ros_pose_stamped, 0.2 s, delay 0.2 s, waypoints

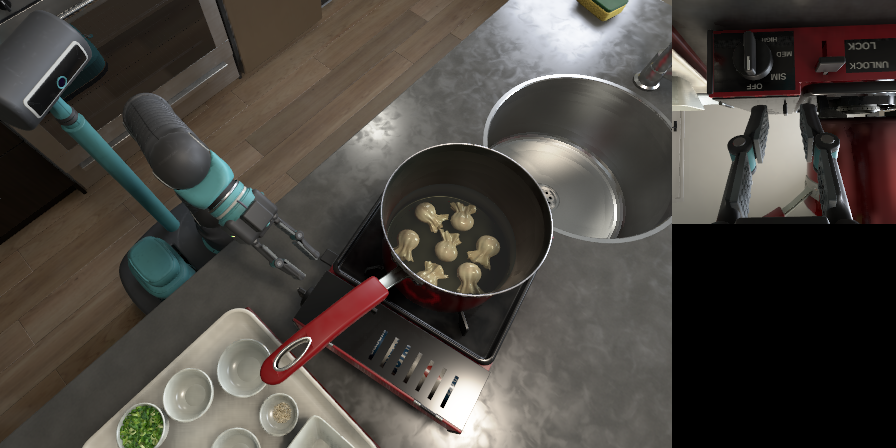R 53 -492 1020, 16 -79 -59, 98 20 0, 28. Camera -47 -698 1644, 27 31 -91, 70 -71 -3
pose: {position: {x: 0.0532, y: -0.4922, z: 1.0205}, orientation: {x: 0.563, y: 0.692, z: -0.287, w: 0.349}}
gripper: {position: 0.0279}

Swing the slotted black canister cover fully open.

pose: {position: {x: 0.0583, y: -0.5171, z: 1.0202}, orientation: {x: 0.565, y: 0.692, z: -0.285, w: 0.347}}
